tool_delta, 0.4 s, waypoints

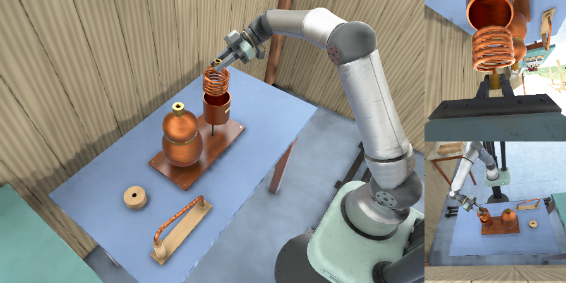R 18 606 813, -78 49 -38, 44 0 -90, 23. Camera 1672, 1 78 63, 100 -1 0

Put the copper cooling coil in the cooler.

R563501535500509499477
